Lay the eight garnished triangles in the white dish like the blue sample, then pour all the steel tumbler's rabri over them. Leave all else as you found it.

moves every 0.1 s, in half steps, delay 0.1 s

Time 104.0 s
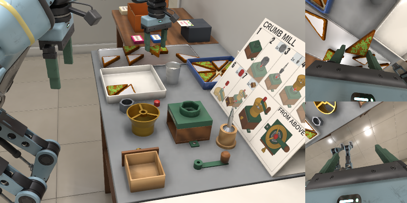C533 R449591415501600501498501400110e411573358 L505631540499600500421499438064e455578598

L465500379500422500500e529484421
L465502379500422500500e526484414
L467500382498424500500e520484414
L468504386498426500500e516488411
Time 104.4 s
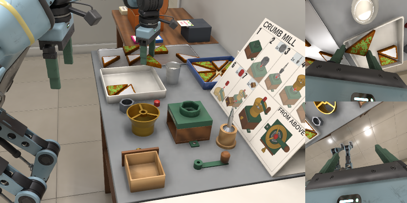C533 R449591415501600501498501400110e411573358 L498631514499600501468501405064e461574581

L473508398500434500500e511496419
L479510421498448500500e507498434
L484512446498464500500
L493506473500480500500
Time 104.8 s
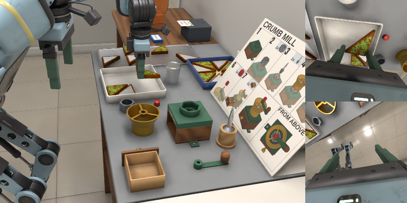C533 R449591414501600501498501400110e411573358 L491633492498600501515501401064e463572563

hold
L500500500
hold
L500504500
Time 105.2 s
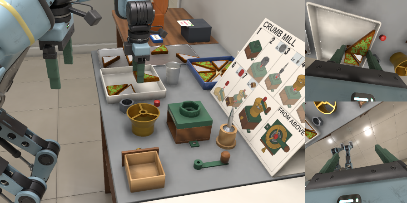C533 R449591415501600501498501400110e411573358 L490634488498600500524501403063e463572560

L502520496
L503540494
L502550496500500498500
L500550498
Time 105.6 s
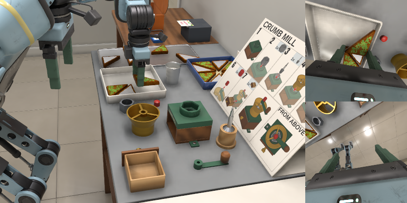C533 R449591415501600501498501400110e411573358 L491638488498600500524501403063e464575560

L500536500
L500522500
L502510500
hold
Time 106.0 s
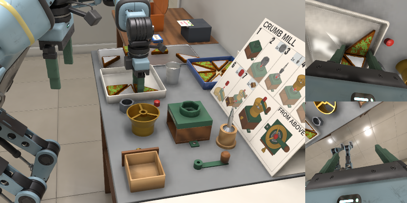C533 R449591415501600501498501400110e411573358 L491646488499600501524501403064e465579559

hold
L500500500500500500512
hold
hold
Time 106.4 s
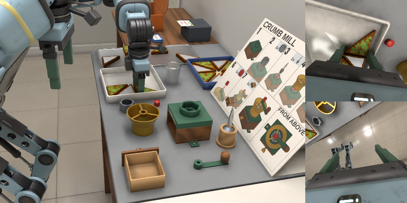C533 R449591415501600501498501400110e411573358 L491647488499600501524501403072e465579559

hold
L500496498e498492498
L500484498e496484502
L500466498
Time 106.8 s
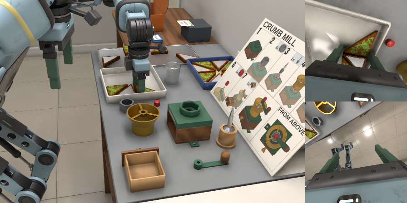C533 R449591415501600501498501400110e411573358 L491646488499600501524501403075e465579559

L500454498
L498454502498500500510
L490470515
L478490532
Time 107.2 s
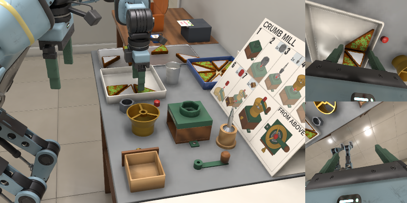C533 R449591414501600501498501400110e411573358 L491638488499600500524500403079e464575560

L464500552500502500500
L452498569e485484577
L445498582e478482588
L440498588e472484593
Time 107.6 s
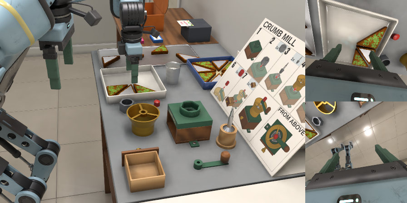C533 R449592414500600501498501400110e411573358 L484637498500600500523500403085e462572572

L438498590
L438498590502502502500
L438498590
L438498588
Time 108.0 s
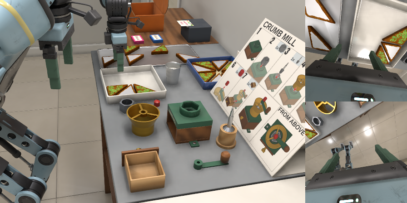C533 R449591415501600501498501400110e411573358 L470636517500600500523500403085e455570593

L442498584500502500500
L447498577e443504576
L459498560e451502559
L471498541
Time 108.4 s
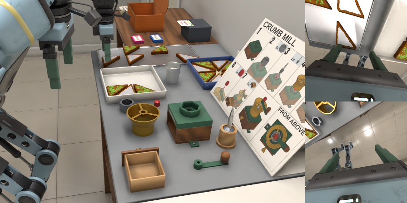C533 R449591415501600501498501400110e411573358 L458635535500600499521499402085e443571611

L485500523
hold
hold
hold
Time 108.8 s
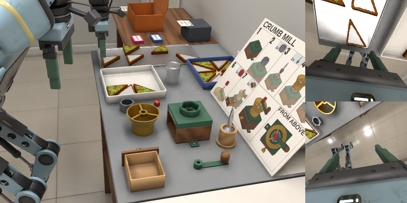C533 R449591415501600501498501400110e411573358 L454635541499600500521500402085e438572617

L500518500
L502538500
L502546500
L500542500500500500495
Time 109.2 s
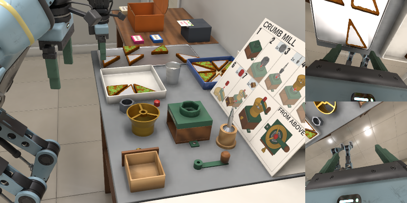C533 R449591415501600501498501400110e411573358 L454639541499600500521500402085e439574617

L500532500
L500520500500500500495
hold
L500502500500500500495
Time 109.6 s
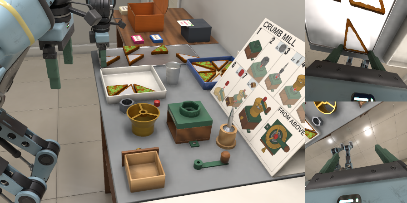C533 R449591415501600501498501400110e411573358 L454646541499600500521500402077e441578616

hold
L500500500500500500495
hold
L500500500500500500495
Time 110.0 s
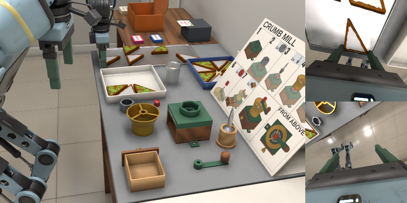C533 R449591415501600501498501400110e411573358 L454646541499600500521500402072e441578616

hold
L500500500500500500495
hold
L500500500500500500495
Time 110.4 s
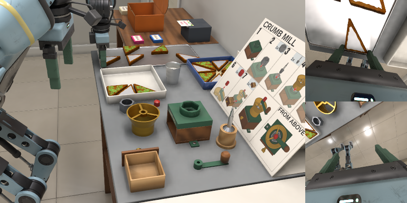C533 R449591415501600501498501400110e411573358 L454646541499600500521500402068e441578616

hold
L500500500500500500495
hold
L500490500500500500496
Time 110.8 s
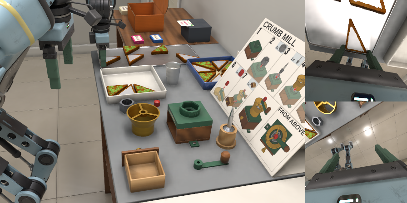C533 R449591415501600501498501400110e411573358 L454646541499600500521500402065e441578616

L500478500
L500462500e492474497
L502450498500502500500
L514446485500516500500
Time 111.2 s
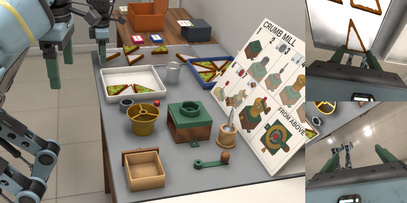C533 R449591415501600501498501400110e411573358 L454640541499600500521500402063e440575616

L529450471500532500500
L551466453500552500500
L569484437500570500500
L579496426500582500500e559504420
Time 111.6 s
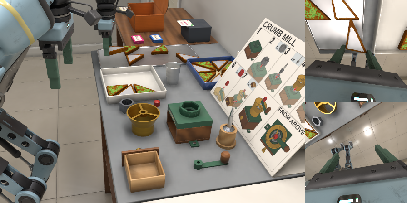C533 R449591415501600501498501400110e411573358 L462631534499600500492500400063e444571611

L585500421500590500500e556504416
L587500419500592498500
L585502419500590498500
L583506423500586500500
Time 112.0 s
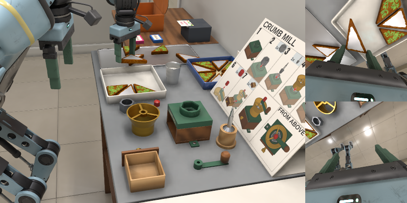C533 R449591415501600501498501400110e411573358 L481631516499600500432499427063e456572593

L574510432500578500500e532520413
L558510446498562498500e519512434
L542508464498544498500
L522506482500524498500
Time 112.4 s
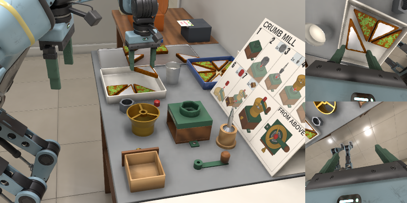C533 R449592414500600501498501400110e411573358 L495633503498600500405498470063e463577575

hold
hold
hold
L502520500
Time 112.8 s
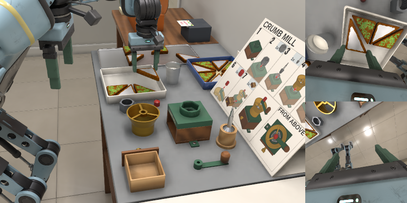C533 R449591415501600501498501400110e411573358 L496634501499600500403499477063e464578571

L504542500
L502552500
L500550500
L500538500
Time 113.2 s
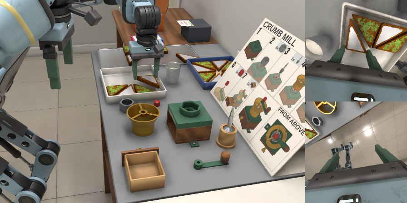C533 R449591415501600501498501400110e411573358 L497642501499600500403499476063e464582571

L500522500
L500508500
hold
hold
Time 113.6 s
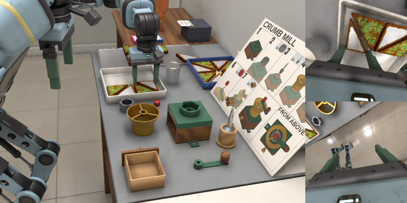C533 R449591415501600501498501400110e411573358 L497647501499600500403499476063e465585572

L500502500500500500512
hold
hold
hold
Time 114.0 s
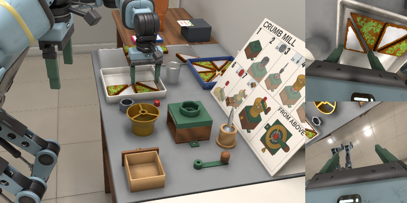C533 R449591414501600501498501400110e411573358 L496647501499600500403499477075e465585572

L502492502
L502476502e498482502
L504460500e496474500
L502450500e496474498
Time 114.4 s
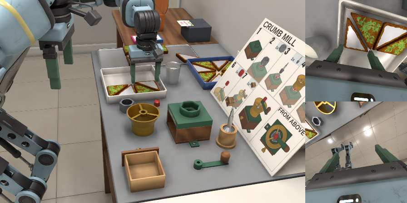C533 R449591415501600501498501400110e411573358 L496644502499600500403499476075e465584572

L501460510500494500510e495478508
L503480528500484500500
L506494553500470500500
L510500578500458500500
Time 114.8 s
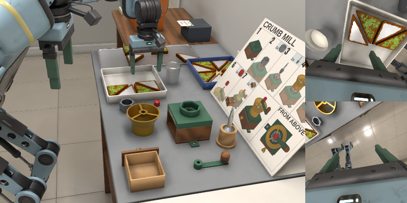C533 R449591414501600501498501400110e411573358 L497637506499600500405499468085e463579574

L514498596500448500500
L516498606500440500500e471496579
L518498611500436500500e465492579
L522498609500436500500e464496572
